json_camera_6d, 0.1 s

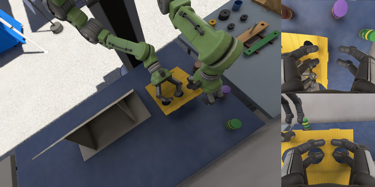R 153 24 577, 54 84 -1, -84 54 0, 12, tips 18 -14 131, 18 14 131, -18 18 133, -18 -18 132. L 259 -4 535, 26 40 88, 47 74 -48, 44, tips 19 30 131, 18 -30 131, -18 -30 131, -18 30 131. Base. Camera 655, -23 -36 -90
{"right": {"position": [0.153, 0.024, 0.577], "rotation": [-0.009, -0.009, -1.000, -0.844, 0.537, 0.003], "gripper": 0.012, "thumb": [0.018, -0.014, 0.131], "index": [0.018, 0.014, 0.131], "middle": [-0.018, 0.018, 0.133], "ring": [-0.018, -0.018, 0.132]}, "left": {"position": [0.259, -0.004, 0.535], "rotation": [0.843, -0.538, -0.009, 0.469, 0.744, -0.477], "gripper": 0.044, "thumb": [0.019, 0.030, 0.131], "index": [0.018, -0.030, 0.131], "middle": [-0.018, -0.030, 0.131], "ring": [-0.018, 0.030, 0.131]}, "base": [0.000, 0.000, 0.000]}

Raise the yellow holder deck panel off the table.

{"right": {"position": [0.153, 0.024, 0.577], "rotation": [-0.008, -0.009, -1.000, -0.844, 0.537, 0.002], "gripper": 0.012, "thumb": [0.018, -0.014, 0.131], "index": [0.018, 0.014, 0.131], "middle": [-0.018, 0.009, 0.129], "ring": [-0.018, -0.009, 0.128]}, "left": {"position": [0.261, -0.005, 0.547], "rotation": [0.844, -0.537, -0.007, 0.474, 0.751, -0.459], "gripper": 0.044, "thumb": [0.019, 0.030, 0.131], "index": [0.018, -0.030, 0.131], "middle": [-0.018, -0.030, 0.130], "ring": [-0.018, 0.030, 0.131]}, "base": [0.000, 0.000, 0.000]}
